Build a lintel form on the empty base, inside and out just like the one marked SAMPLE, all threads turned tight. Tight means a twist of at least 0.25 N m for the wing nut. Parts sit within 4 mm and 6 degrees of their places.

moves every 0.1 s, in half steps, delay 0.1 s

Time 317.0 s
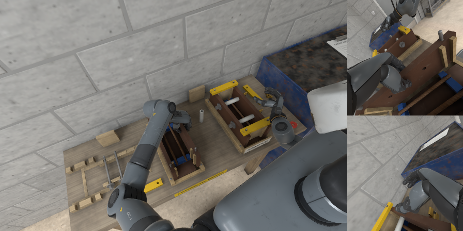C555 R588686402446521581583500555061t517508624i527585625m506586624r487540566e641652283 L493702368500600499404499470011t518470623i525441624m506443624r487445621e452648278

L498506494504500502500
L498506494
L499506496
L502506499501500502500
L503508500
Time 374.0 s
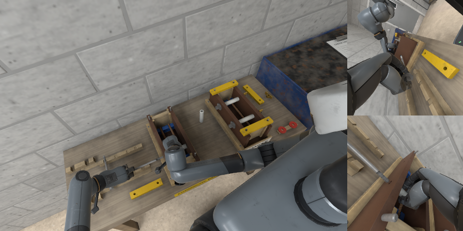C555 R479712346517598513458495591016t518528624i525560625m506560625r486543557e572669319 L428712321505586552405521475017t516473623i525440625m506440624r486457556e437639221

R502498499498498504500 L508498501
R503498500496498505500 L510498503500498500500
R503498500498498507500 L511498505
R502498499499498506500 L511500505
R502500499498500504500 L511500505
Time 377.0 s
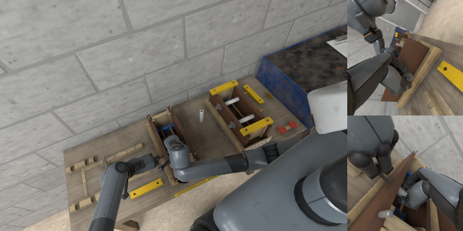C555 R480711346511599511457495590016t517528624i525560625m506560625r486543557e576670319 L455711333504586551406520474017t517473623i525440625m506440624r486457556e439642223

hold
hold
L504500502
L507500502
L510498503
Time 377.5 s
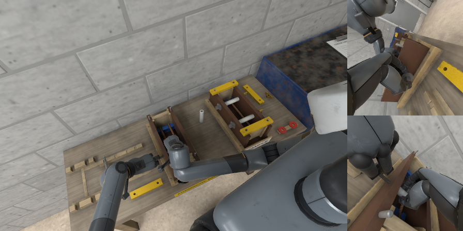C555 R480711346511599511457495590016t517528623i525560625m506560625r486543557e576670319 L456712333504586551406520474017t517473623i525440625m506440624r486457556e439643223

L511498505
L511498505
L511498505502500499500
L510500503
L510500503
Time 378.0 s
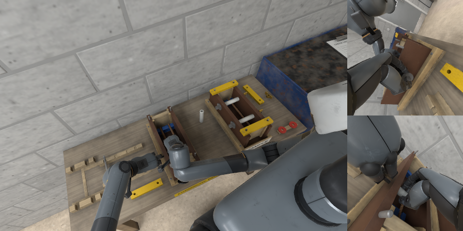C555 R480711346511599511457495590016t517528623i525560625m506560625r486543557e576670319 L458712334505585552406521474017t517473623i525440625m506440624r486457556e439643223

L508500504
L507498502
hold
hold
hold
R500502500t502516496i499490497m500493497 L500502500t502484496i499509497m500507497
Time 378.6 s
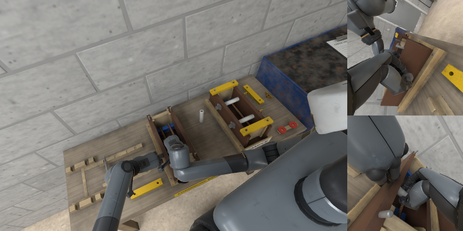C555 R480711346511599511457495590016t517528623i525560625m506560625r486543557e576670319 L459711335505585552406521474017t517473623i525440625m506440624r486457556e439644224

Rt501500500i500499500m500499500 Lt499500500i500501500m500501500
Rt500499500i500501500m500501500 Lt500501500i500499500m500499500
Rt500499500i500502500m500502500 Lt501501500i500498500m500498500
Rt499499500i500502500m500503500 Lt501501500i500498500m500498500
Rt500498500i500503500m500503500 Lt501502500i500497500m500497500
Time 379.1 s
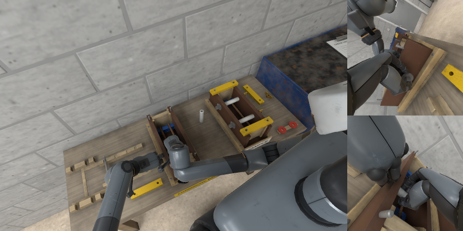C555 R480712346511599511457495590021t517525624i525563625m506563625r486543557e576670319 L459712335505585552406521474022t517476623i525437625m506438625r486457556e439644224

R500492500t500494499i501509499m500509499r500499504 L500494497t500507500i501490500m500491500r500501504
R502482499t500490500i501514500m500513500r500499505 L501484494t500511500i501485500m500486500r500503506
R502472499t500486500i502517500m500517500r500499505 L498472491500498500500t500513500i502483500m500483500r500503507
R501462502t500487500i501515500m500515500r500499505 L495464489499494498500t500508500m500487500r500501506
R500450503502498499500t500492500m500510500r500499504 L487462485497486500500t500503500m500491499r500500504e489466471
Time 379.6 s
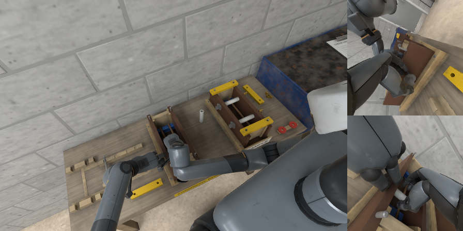C555 R480706346511599511457495590053t517511624i527581625m506581625r487542563e575670319 L459706333504586552406521472053t517489624i527419625m506420625r487460564e438641221

R499442506500494497500r500499504 L480466480497476500500m500497500r500500503e490460463
R501440512502488493500 L472474479498466497500e495462456
R500442517505482489500 L465486479496456495500m500501500r500500501
R501450524508472484500e494484542 L457496482496452495500
R501458529512464479500 L453502483498450494500
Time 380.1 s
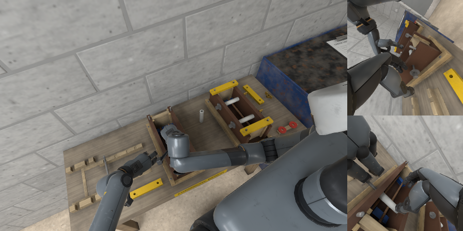C555 R480690350517597517443496582061t517508624i527585625m506586625r487541566e573668325 L449701327489588547422522441055t517489624i527418625m506417624r487460567e437631210

R503464530512460476500 L451508481500450493500
R504468529512460476500 L447512479501450492500e552542456
R505472531515458477500 L443516477500450490500e569564459
R505474531517458475500 L439518475501450487500e579572469
R506476532517460475500 L435520476499450486500
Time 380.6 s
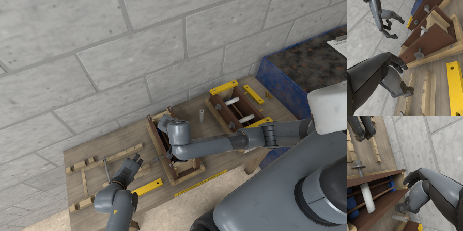C555 R482682359528588539416503554061t517508624i527585625m506586625r487541566e575662338 L434704321478590539460528413055t517489624i527418625m506418624r487460567e450640200

R509478533518462474500 L433524477500450483500
R509480533518462474500 L433526477499452481500
R509482533519462476500 L434528474499454478500
R512484533521462475500 L434532474498454477500
R514486532521464472500 L438532476498458477500
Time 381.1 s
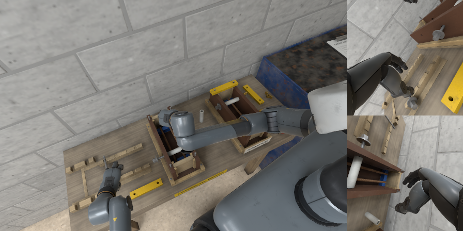C555 R484676369528570565404519522061t517508624i527585625m506586625r487541566e579654350 L416710315482594528508530405055t517489624i527418625m506418624r487460567e465654201

R514488532523466471500 L446530480499464478500
R514492529523466471500e520464537 L454528484497472482500
R516492528524466472500 L467522489497482490500
R517494530524468472500 L480514493499492496500
R519496529525470469500 L490506497500496497500
